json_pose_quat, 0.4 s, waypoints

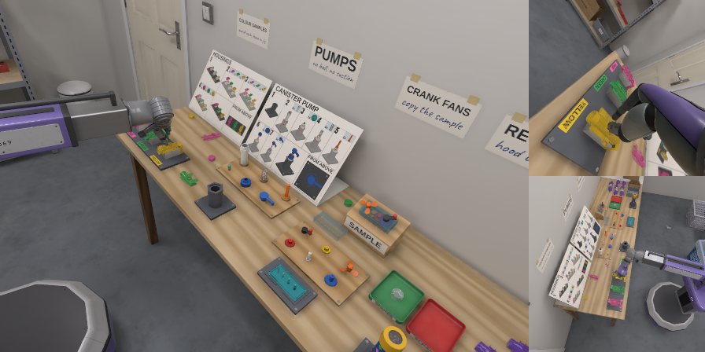R 674 -166 74, 29 -9 -95, 31 95 0, 0, tips 15 41 123, 16 60 122, 6 37 87, -9 31 79, -18 32 70. Base. Camera -7 -951 745, 69 35 -63, 52 -85 10
{"arm": {"position": [0.674, -0.166, 0.074], "rotation": [0.153, 0.153, 0.976, -0.023], "gripper": 0.000, "thumb": [0.015, 0.041, 0.123], "index": [0.016, 0.060, 0.122], "middle": [0.006, 0.037, 0.087], "ring": [-0.009, 0.031, 0.079], "little": [-0.018, 0.032, 0.070]}, "base": [0.000, 0.000, 0.000]}

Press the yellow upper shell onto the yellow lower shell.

{"arm": {"position": [0.673, -0.166, 0.063], "thumb": [0.015, 0.044, 0.122], "index": [0.017, 0.057, 0.121], "middle": [0.006, 0.036, 0.086], "ring": [-0.009, 0.031, 0.077], "little": [-0.018, 0.033, 0.071]}}
